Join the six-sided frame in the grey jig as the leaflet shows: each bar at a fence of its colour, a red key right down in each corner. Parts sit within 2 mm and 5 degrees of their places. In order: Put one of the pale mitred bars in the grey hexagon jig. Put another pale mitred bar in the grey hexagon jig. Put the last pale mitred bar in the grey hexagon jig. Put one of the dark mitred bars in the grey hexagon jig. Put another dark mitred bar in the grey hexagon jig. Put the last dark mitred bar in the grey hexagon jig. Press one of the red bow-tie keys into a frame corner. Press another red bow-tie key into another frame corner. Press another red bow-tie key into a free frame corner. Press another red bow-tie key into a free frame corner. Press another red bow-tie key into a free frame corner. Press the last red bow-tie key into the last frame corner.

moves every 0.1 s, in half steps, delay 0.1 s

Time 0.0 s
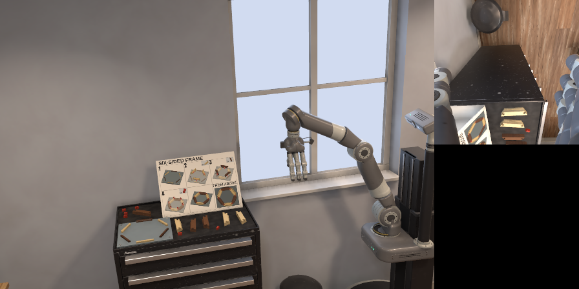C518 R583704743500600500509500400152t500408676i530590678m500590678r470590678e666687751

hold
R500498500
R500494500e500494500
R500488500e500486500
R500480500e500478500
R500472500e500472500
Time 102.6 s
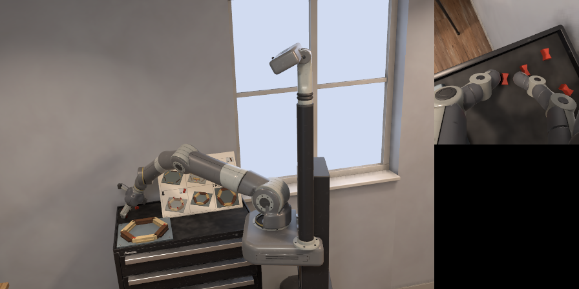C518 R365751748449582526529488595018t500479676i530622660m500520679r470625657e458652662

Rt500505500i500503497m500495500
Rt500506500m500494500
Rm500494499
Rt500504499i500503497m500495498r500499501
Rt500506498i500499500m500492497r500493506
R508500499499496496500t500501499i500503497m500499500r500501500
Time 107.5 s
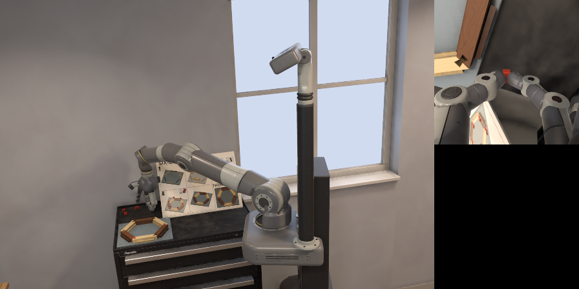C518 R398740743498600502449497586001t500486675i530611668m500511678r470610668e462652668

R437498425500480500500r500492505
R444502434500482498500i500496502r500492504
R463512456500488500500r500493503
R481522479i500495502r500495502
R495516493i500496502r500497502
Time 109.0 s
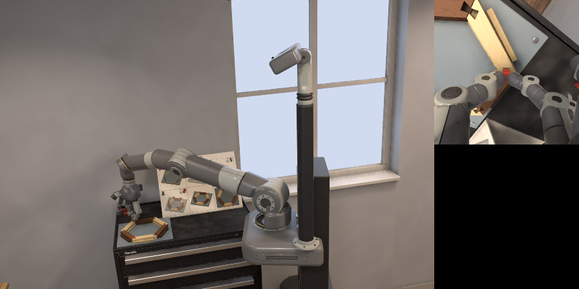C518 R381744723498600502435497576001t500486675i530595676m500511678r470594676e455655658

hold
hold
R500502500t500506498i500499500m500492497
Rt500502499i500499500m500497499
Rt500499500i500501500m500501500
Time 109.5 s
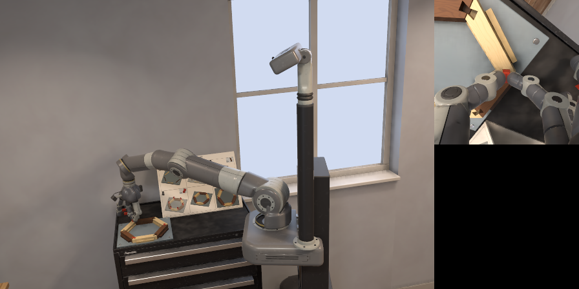C518 R381745723498600502435497576001t500486676i530595676m500511677r470594676e455655658

R500498500t500498500i500501500m500502500
R500488498t500497500m500504500
R503478494t500496500m500504500
R512482486t500496500i500514492m500505500r500514492e498468475
R520496477i500517491r500520489
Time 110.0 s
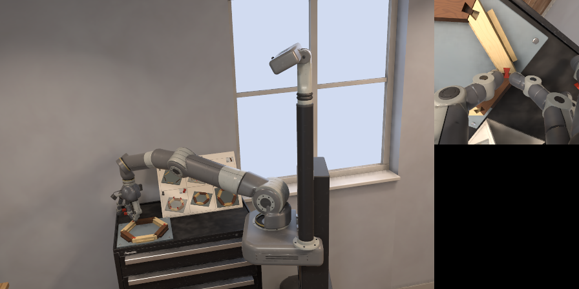C518 R381743723498600502435497576008t500483676i530595676m500514678r470594676e455653658

R515508482t500498500i500517490r500520488
R505512493i500515489r500517488
R502514500i500512490r500511491
R500510500i500509493r500508494
Ri500505496
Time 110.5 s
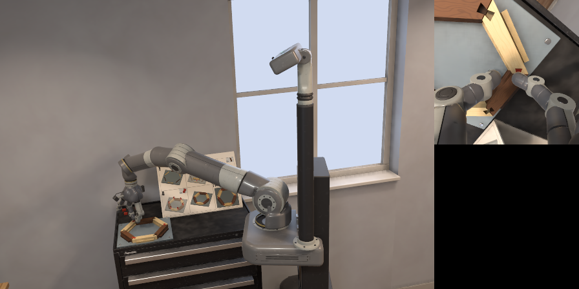C518 R384744720498600502435497576015t500480676i530619661m500518678r470620660e455648653

Rm500501501
Ri500501499
Rm500502501
Rt500496500m500506501
R500498500t500495500m500508501
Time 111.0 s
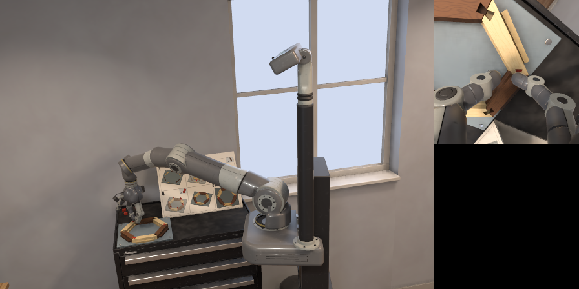C518 R384744719498600502435497576015t500480676i530624657m500518678r470624657e455648653

R500492502m500508501
R497484504498504502500
R496478510497508504500m500500499
R493484519495516505500m500498500
R488494526492524509500m500498500
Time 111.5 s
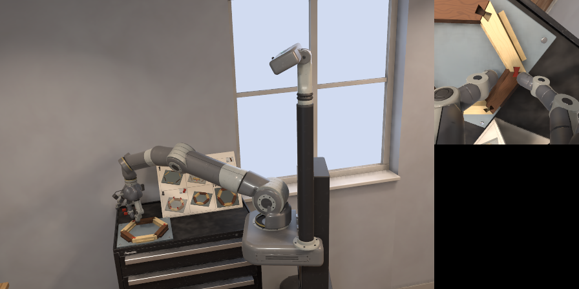C518 R383741720497600501438497578027t500475676i530624657m500525678r470624657e455648654

R485502532492530513500
R484500534494532515500
R484498534494530515500
R484500534494530515500
R484502534495530515500
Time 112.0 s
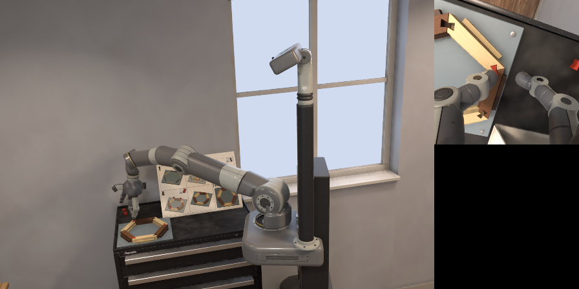C518 R379740729486599497461497592025t500475676i530624657m500523678r470624657e458654663

R485500532495530515500
R485500532497532516500
R484500534499532516500
R482500534499530516500
R483500532499530516500
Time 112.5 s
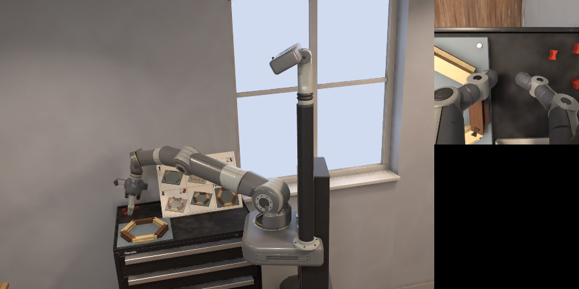C518 R374741738471596500491498600025t500475676i530625657m500523678r470624657e460656667

R485500532501532516500
R485500532503532517500
R483500530504530515500
R483500532504530515500
R483500532506530515500
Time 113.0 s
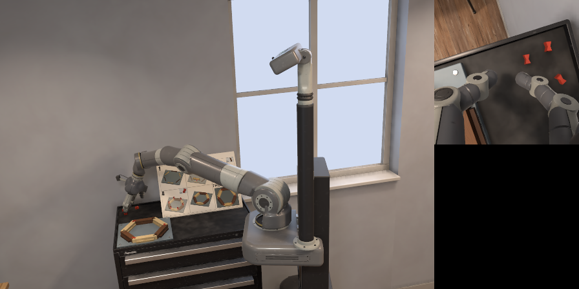C518 R369741747459591510521498598025t500475676i530625657m500523678r470624657e461655667

R485500530506530515500
R484500526506530515500
R486504524506526511500
R489508518507518507500
R492512511505510505500
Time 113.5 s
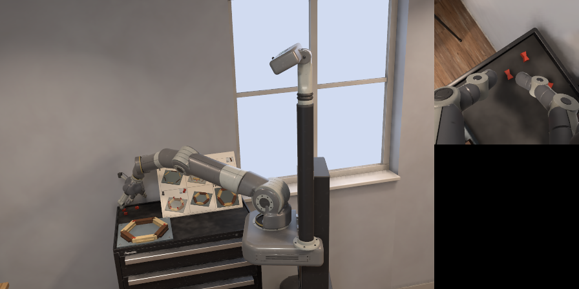C518 R365741755453584526547499588025t500475676i530625657m500523678r470624657e459656665

hold
R501504504500502502500
hold
Ri500502498
R502502502
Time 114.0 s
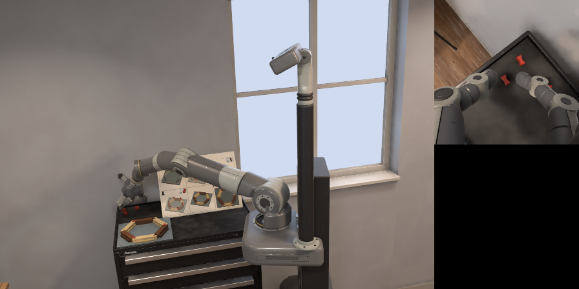C518 R364742757453582531552498585025t500475676i530623658m500523678r470624657e458656663

R500514502
R500526502498502500500
R502536502
R502536500
R500528500
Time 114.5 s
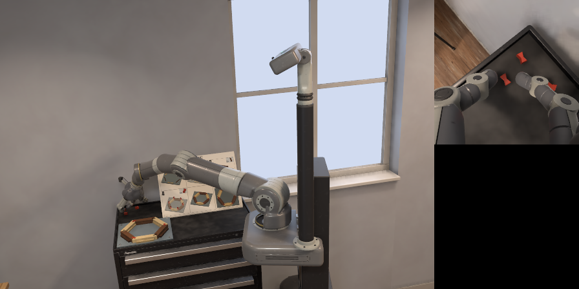C518 R364748757453583532554498584025t500475676i530625657m500523678r470624657e457659663

R500518502i500500501
R500510502
hold
hold
Rt500505500m500495500
hold
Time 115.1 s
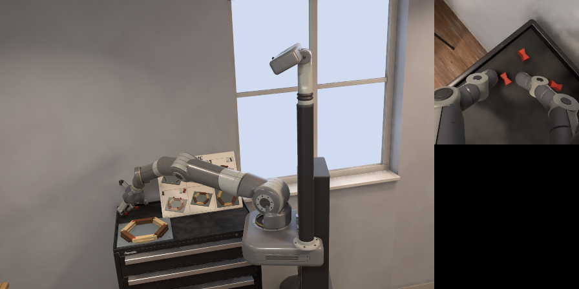C518 R364751757453582532554498584025t500475676i530625657m500523678r470624657e457662664

Rt500505500m500494500
Rt500505500m500494500
Rt500505500m500494500
Rt500502500m500499500
Rt500504499i500498502m500495498r500499501
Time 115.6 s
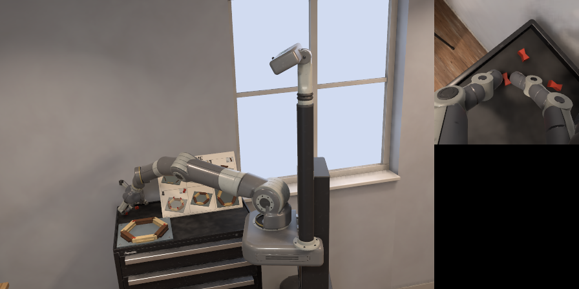C518 R364751757453582532554498584009t500482676i530625657m500514678r470624657e457662664

Rt500505498i500493506m500492497r500495504
R502502500t500505498r500492507
R509500495497494495500i500493506r500492506
R520498491495490491500t500502500i500492506m500499500r500492506
R532498487492486487500t500501500r500496503
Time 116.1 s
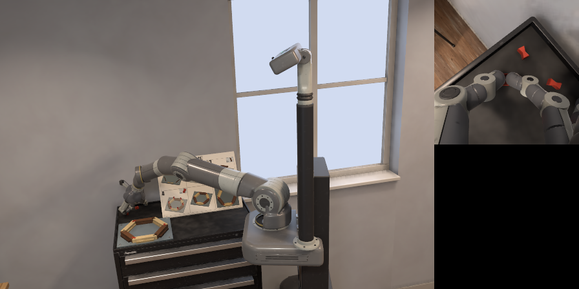C518 R365751757454584530551498586000t500486675i530618663m500509676r470616664e457661665

R539500484489484482500i500497502r500496503
R543500483489484482500i500498501r500498501
R543500483489484480500t500501500i500498501r500499500
R543500483491482480500r500499500
R541500482491482480500t500502499i500498501m500497499r500498501
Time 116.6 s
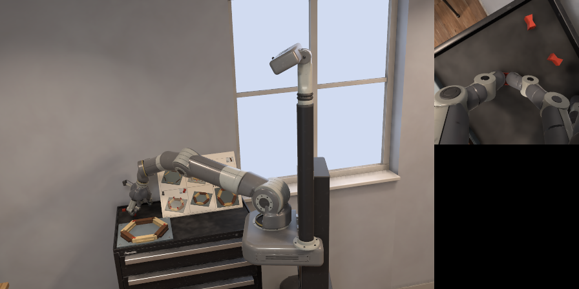C518 R377751752465592516538498593000t500486675i530611668m500509677r470611667e459658667

R542500480491484478500i500497502r500497502e500508502
R542502480491484478500i500497502r500497502e498512500
R540502480493482479500r500497502
R539502482493482479500
R533502485495486483500
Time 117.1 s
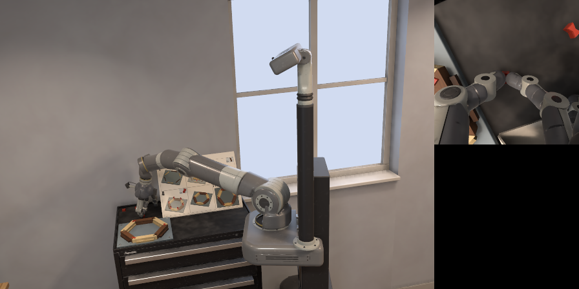C518 R388751747481598506522499598000t500486675i530608670m500509677r470608670e460658667

R522504489498492488500i500498501r500499501
R511504494499496492500t500502500m500497499r500498501
Ri500498501
Ri500498501r500498501
hold
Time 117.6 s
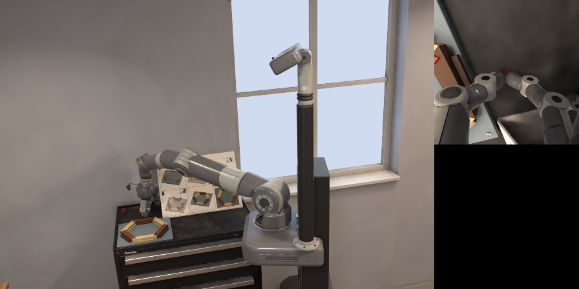C518 R393751745488599503516499599000t500487675i530605671m500509677r470605671e459658667

Rt500501500i500499500m500498500
Rt500501500i500501500m500499500
Rt500499500m500501500
Rt500498500m500502500
Rt500496500m500504500
Rt500495500m500504500
Rm500504500
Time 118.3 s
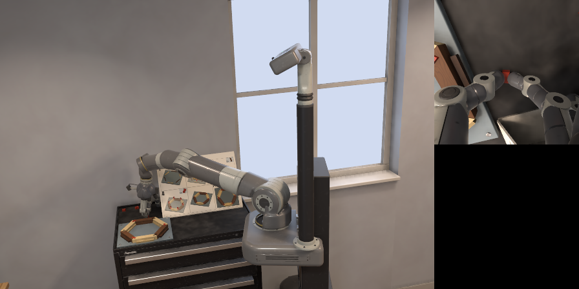C518 R393752745489599503516499599005t500484675i530606671m500512677r470605671e460658667

Ri500505496m500504500r500506496
Rt500498501i500512492m500504501r500513492
Rt500503501i500518486m500498501r500519486
Ri500514489m500497501
Rt500505500m500496500
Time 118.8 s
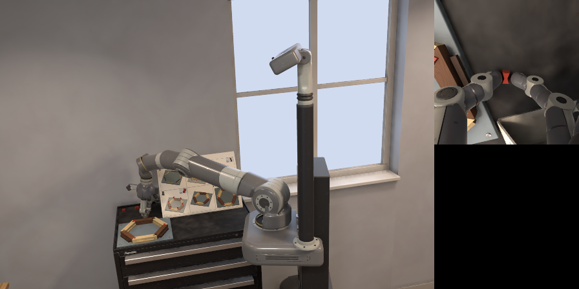C518 R393752745489599503516499599011t500482676i530619661m500515678r470620661e459659667

Rt500506500m500495500
Rt500506500m500495500
Rt500501500m500499500
Rt500503498i500498501m500495497r500504497
Rt500505497i500493506m500491495r500500499
R500498498t500507496i500492506m500488495r500495504
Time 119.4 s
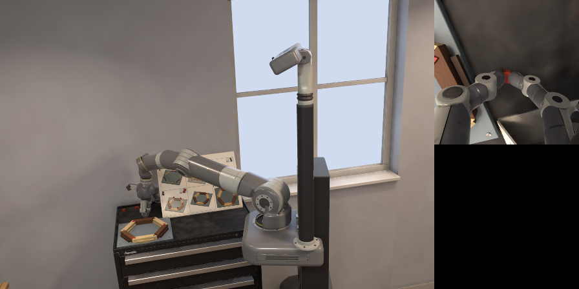C518 R393752745488599503516499599003t500486676i530624657m500512678r470620661e459659667

R500482498i500492506m500490496r500492506
R498464498500498500500t500507497i500492506m500489496r500492506
R497444491500494500500i500492505r500492506
R497434481500488500500i500492505r500492505
R500452464500478500500i500492505r500492505
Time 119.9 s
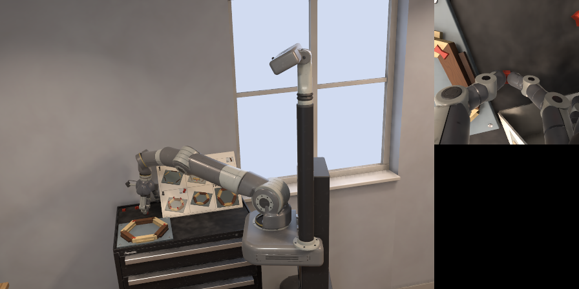C518 R392744744488599503514499599001t500487675i530612667m500511677r470612667e460654666

R505482444500468500500i500493504r500493504
R513498431500464498500i500493504r500493504
R526500423500466498500i500493504r500494503
R536498417500466500500
R540498413500466500500i500494503r500496502
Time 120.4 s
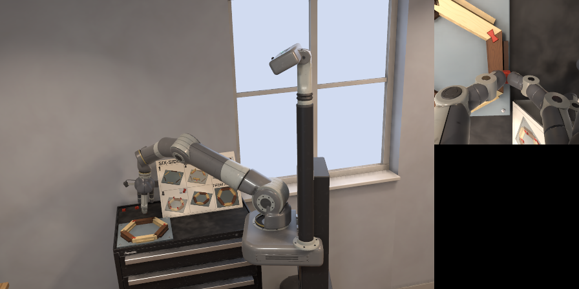C518 R395738728488599500486498599001t500487675i530601673m500511678r470601674e461636654

R542498414500466498500
R540500413500466498500r500497501
R540500415500466498500
R540500415498466498500
R537500419498468498500r500499500
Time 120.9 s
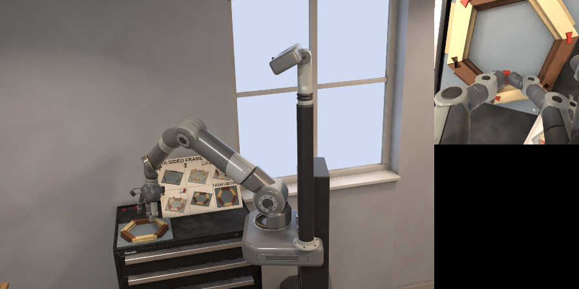C518 R407738704487599497454496589001t500487675i530595676m500511678r470596676e468617641

R534502428500472498500
R522512453500480498500e509484479
R512520478498490498500
R503516492
hold
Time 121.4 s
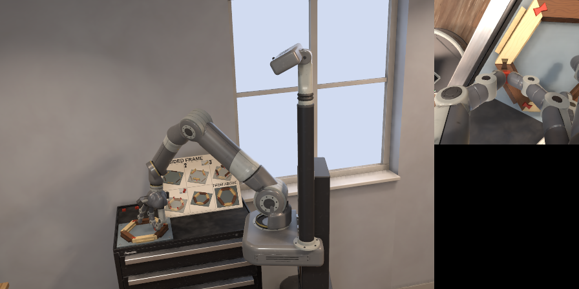C518 R414741688489599495436497577001t500487675i530595676m500511678r470595676e474610635

hold
R495504495
R487512490498500502500
R487514490
R495512495
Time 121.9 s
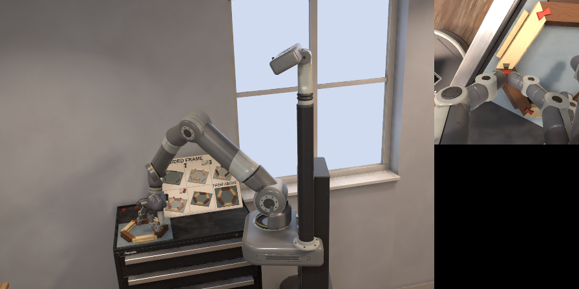C518 R413742687489599494436498576001t500487675i530595676m500511678r470595676e473611636

R498510498
R498508500
hold
R500504500t500504499i500503499m500494497r500504498
Ri500507497r500508497
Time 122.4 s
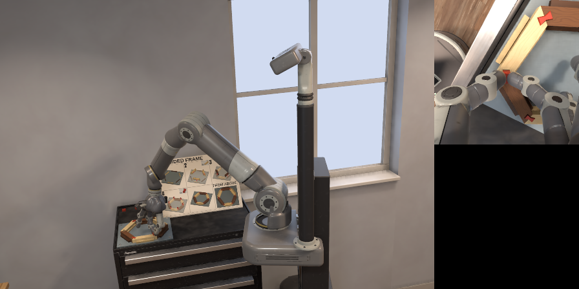C518 R412744686489599493436498577001t500487675i530595676m500511678r470595676e471612636

Ri500509496r500509496
Rt500503499i500505497m500495498r500505498
R500502500t500501500i500498501m500498500r500497501
R500500500t500499500i500494503m500501500r500494503
Rt500497500m500502500
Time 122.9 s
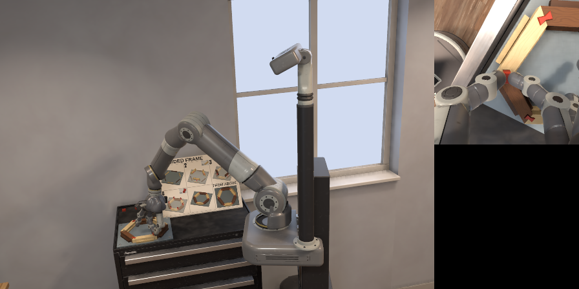C518 R412744686489599493436498577003t500487676i530601673m500512678r470601673e471612636

Rt500496500m500503500r500497501
Rt500495500m500504500
Rt500495500i500513493m500504500r500513493
Ri500517490r500517490
Ri500521486m500502500r500516490
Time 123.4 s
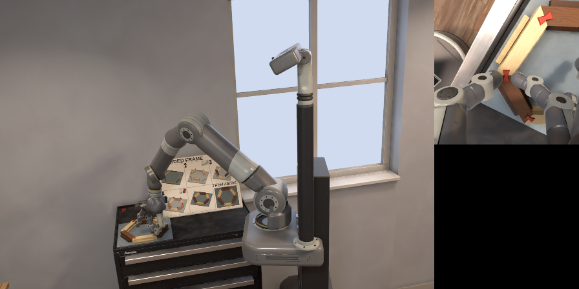C518 R412744686488599493436498577013t500481676i530604672m500517678r470604672e471612636

R500498500i500514490r500515489
R503488496i500510492r500511492
R507480493i500505495r500508494
R515486484r500504496
R518500479i500505496r500502498
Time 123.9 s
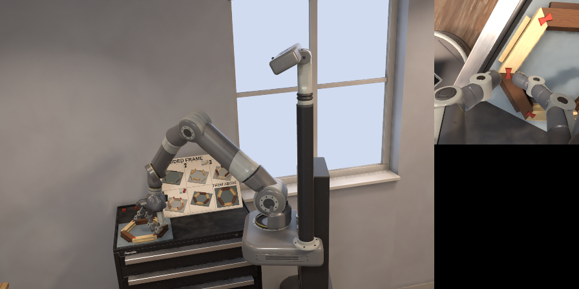C518 R413742685488599494436497576015t500480676i530621661m500518678r470623658e473610635

R512510486i500505496
R505514495
R502514500t500499500
R500510500
hold
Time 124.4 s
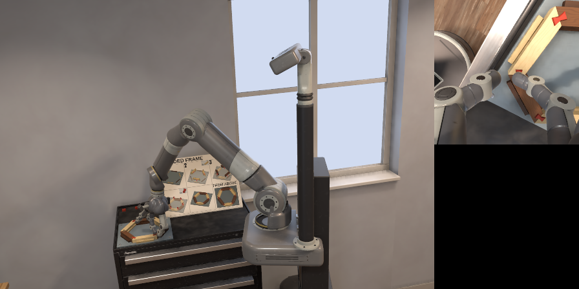C518 R415744683488599494436497576015t500480676i530624657m500518678r470625657e474609634

hold
R500498500t500496500m500506501
R500492500500500500500m500508501
R495484505502498500500
R490478515502492498500t500498500m500502500
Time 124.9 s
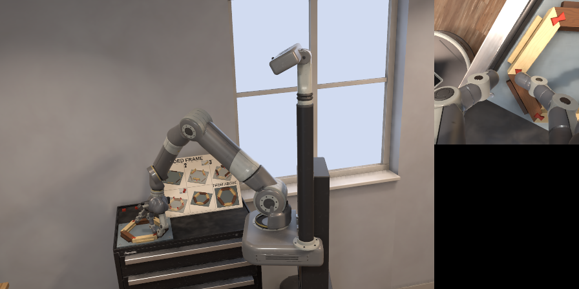C518 R415743683488599494435497576024t500476676i530625657m500523678r470625657e474609634

R479486531507482493500m500499500
R468496548511474492500
R461500553513470492500
R463500557513468492500
R463500557515466492500
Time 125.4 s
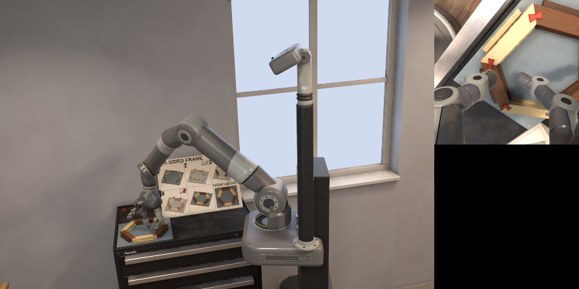C518 R408741694495600501420495560025t500475676i530625657m500524678r470625657e470614636

R461500555517466495500
R461500555517468497500
R463500555517468497500
R463500557519468497500
R463500555518468499500
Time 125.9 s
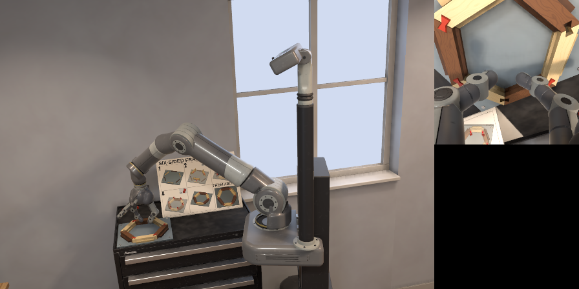C518 R397741710498599515405494531025t500475676i530625657m500523678r470625657e463624641

R463500553518466501500
R465500555518466501500
R465500557518466503500
R463500557518466503500
R465500555517466505500
